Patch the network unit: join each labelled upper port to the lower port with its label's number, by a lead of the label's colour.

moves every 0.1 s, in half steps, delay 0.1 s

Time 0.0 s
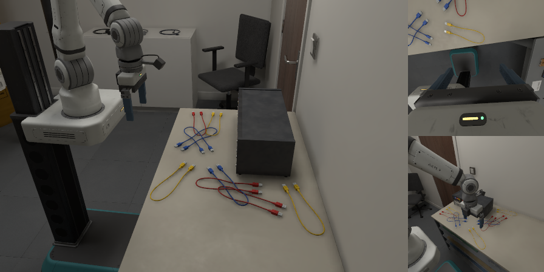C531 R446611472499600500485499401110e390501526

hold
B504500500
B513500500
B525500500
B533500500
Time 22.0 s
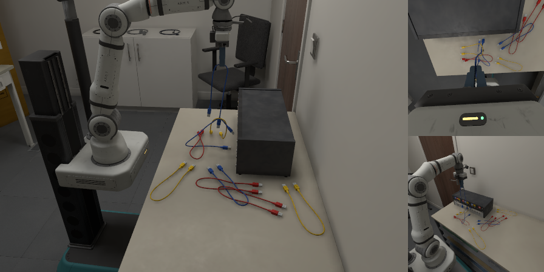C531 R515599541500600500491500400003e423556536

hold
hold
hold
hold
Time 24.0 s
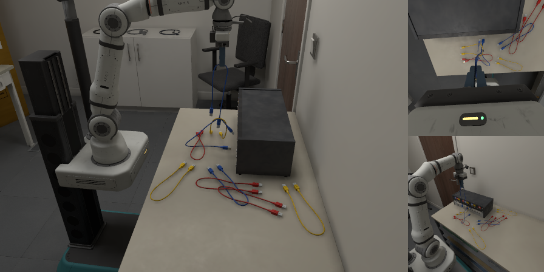C531 R515599541500600500491500400003e423556536

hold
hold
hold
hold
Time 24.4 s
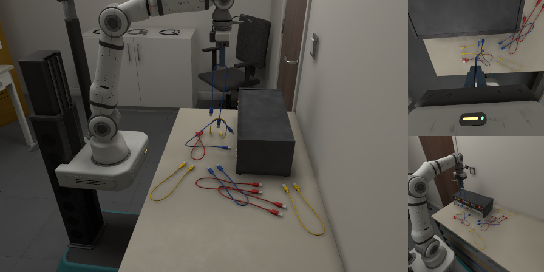C531 R515599541500600500491500400003e423556536

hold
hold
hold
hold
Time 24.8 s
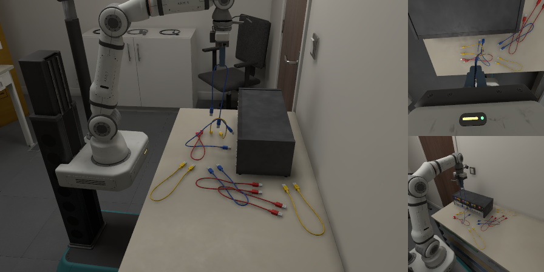C531 R515599541500600500491500400003e423556536

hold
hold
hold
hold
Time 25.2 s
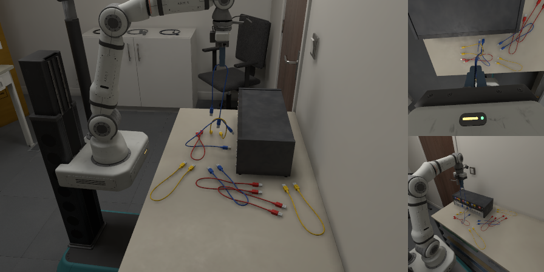C531 R515599541500600500491500400003e423556536

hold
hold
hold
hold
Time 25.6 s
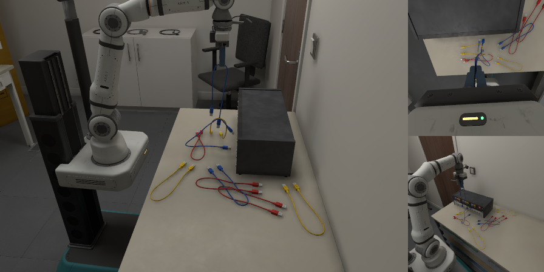C531 R515599541500600500491500400003e423556536

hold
R487520505
R474544511
R468556516
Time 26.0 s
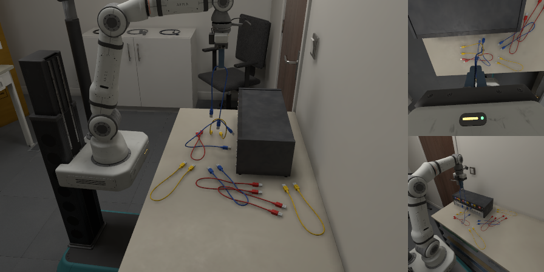C531 R513602542500600500492500400003e422555536

R471560519
R476562521
R480560524
R484554524
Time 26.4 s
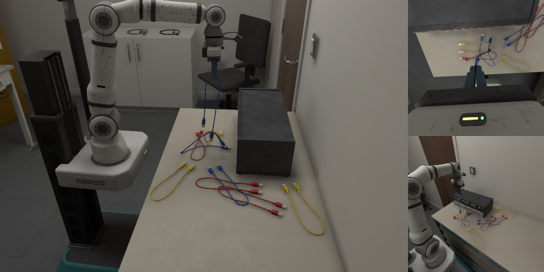C531 R508615546500600500492500400003e415554537

R489546520
R495526513
hold
hold
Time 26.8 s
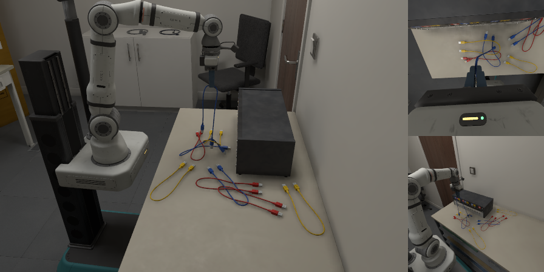C531 R506623550500600500492500400003e414554537

hold
hold
hold
hold
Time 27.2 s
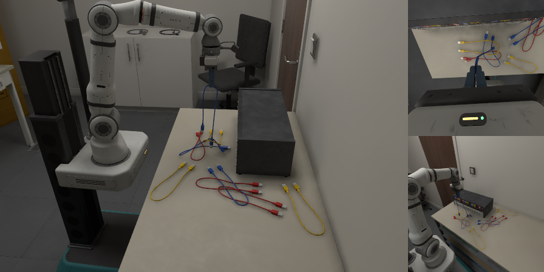C531 R506623550500600500492500400003e414554537

hold
hold
hold
hold
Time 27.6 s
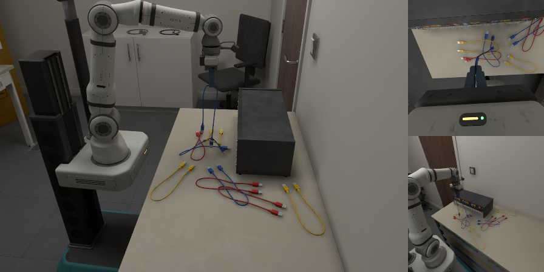C531 R506623550500600500492500400003e414554537

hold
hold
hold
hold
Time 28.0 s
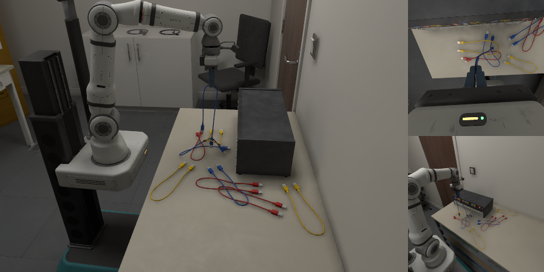C531 R506623550500600500492500400003e414554537

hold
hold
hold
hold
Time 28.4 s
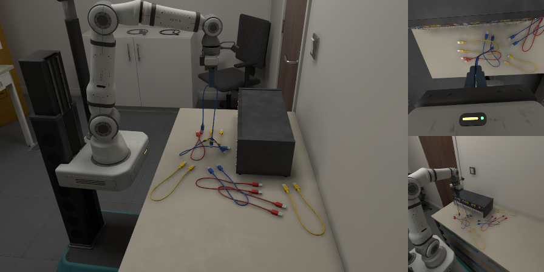C531 R506623550500600500492500400003e414554537

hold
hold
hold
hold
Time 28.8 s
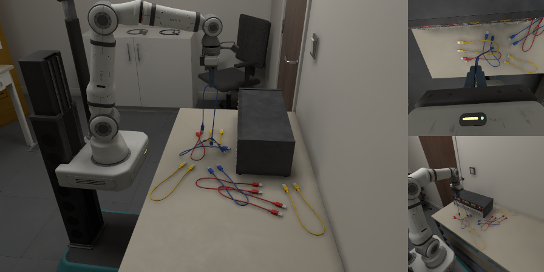C531 R506623550500600500492500400003e414554537

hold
R500514489
R501528478
R502532469
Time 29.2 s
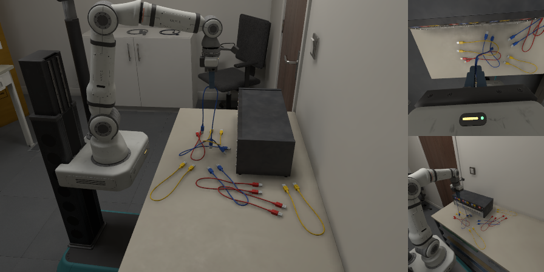C531 R506625548500600500492500400003e414554537

R502528464
R501522467
R502516473
R500508485
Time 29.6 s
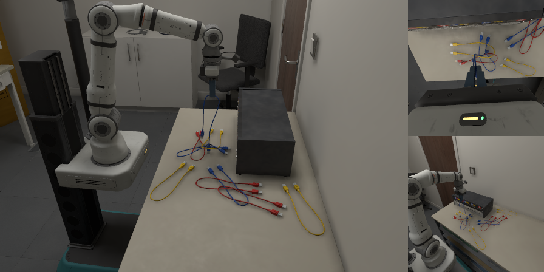C531 R506631541500600500492500400003e415554536

hold
hold
R500500500
hold
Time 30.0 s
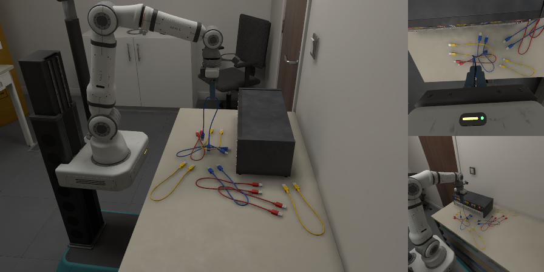C531 R506631540500600500492500400003e415554536

hold
hold
hold
hold
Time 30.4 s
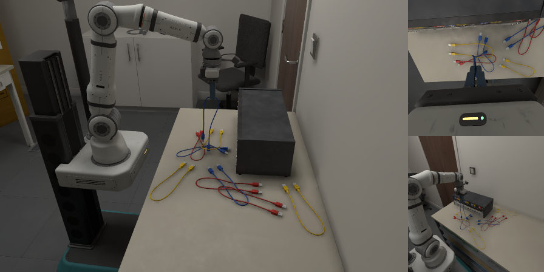C531 R506631540500600500492500400003e415554536

hold
hold
hold
hold
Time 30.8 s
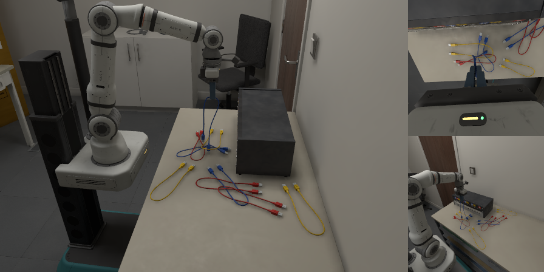C531 R506631540500600500492500400003e415554536

hold
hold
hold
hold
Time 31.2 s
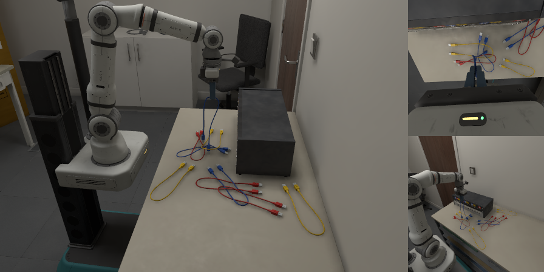C531 R506631540500600500492500400003e415554536

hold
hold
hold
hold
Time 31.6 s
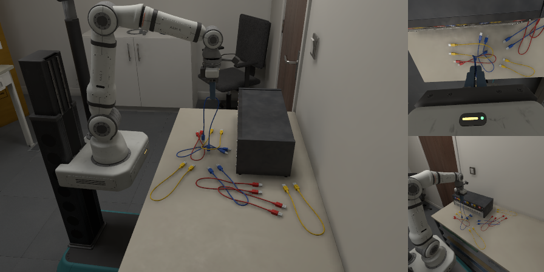C531 R506631540500600500492500400003e415554536

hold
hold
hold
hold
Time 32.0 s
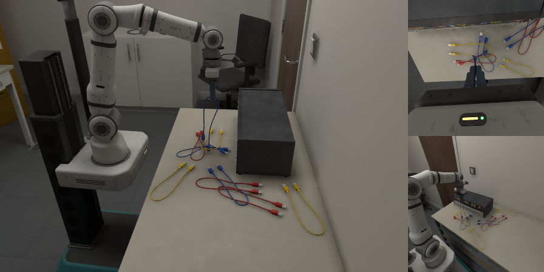C531 R506631540500600500492500400003e415554536

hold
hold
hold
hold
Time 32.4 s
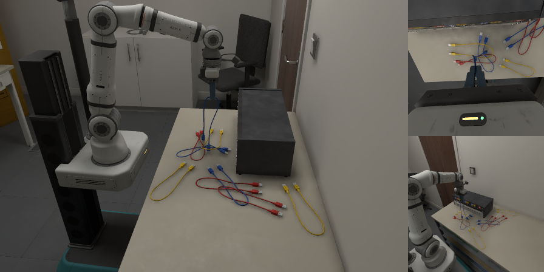C531 R506631540500600500492500400003e415554536

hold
R508516508
R514532518
R518542523
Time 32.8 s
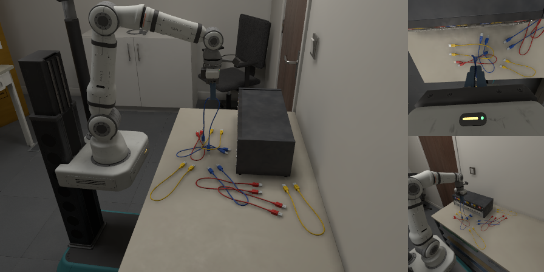C531 R507634541500600500492500400003e416554536

R517542525
R512536523
R510528518
R504516509
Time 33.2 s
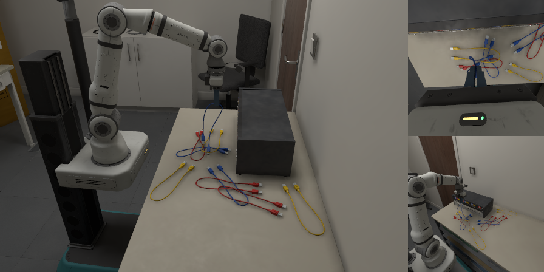C531 R510642546500600500492500400003e421555537

R502506504
hold
hold
hold
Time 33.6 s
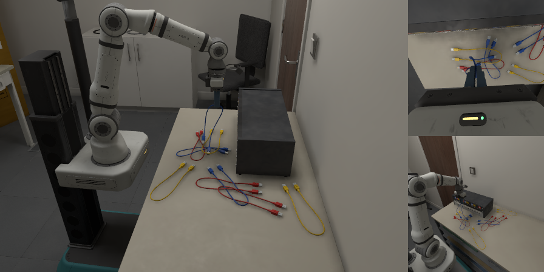C531 R511643547500600500492500400003e423556538

hold
hold
hold
hold
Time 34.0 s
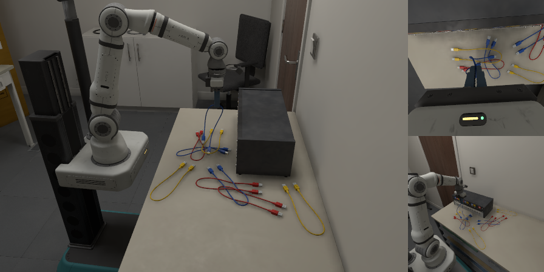C531 R511643547500600500492500400003e423556538

hold
hold
hold
hold
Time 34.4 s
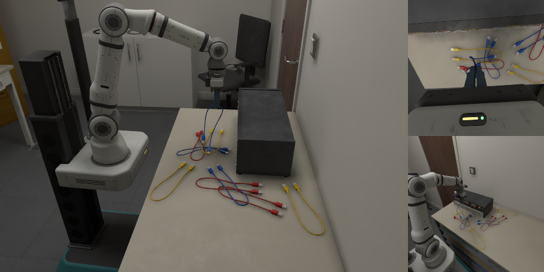C531 R511643547500600500492500400003e423556538

hold
hold
hold
hold
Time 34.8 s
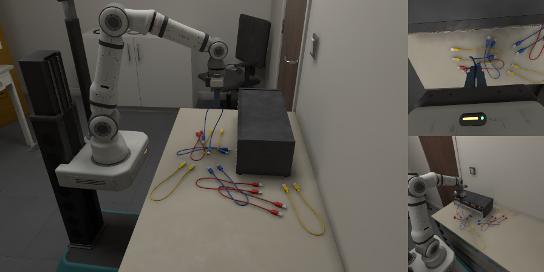C531 R511643547500600500492500400003e423556538

hold
hold
R495476489
R492450477
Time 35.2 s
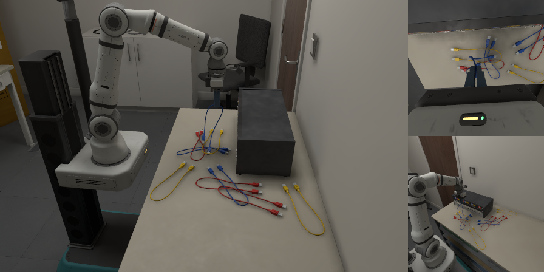C531 R511643547500600500492500400003e423556538

R487432469
R484426468
R482424467
R479424465
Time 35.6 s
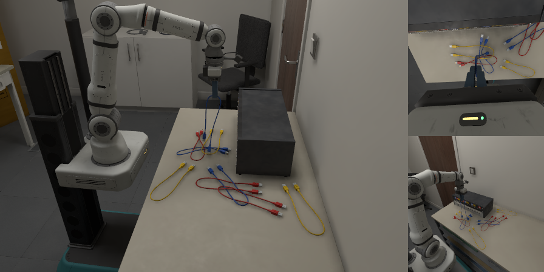C531 R508628540501600500492500400003e417554536

R477426462
R477432460
R481446465
R486462473
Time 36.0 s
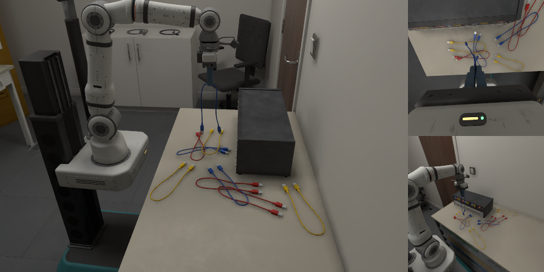C531 R503613532501600500492500400003e410553535

R494480485
R498494494
hold
hold
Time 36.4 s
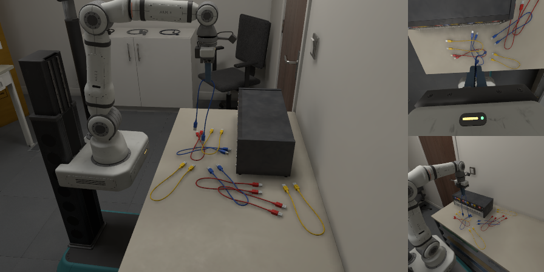C531 R502609529500600500492500400003e409553534

hold
hold
hold
hold
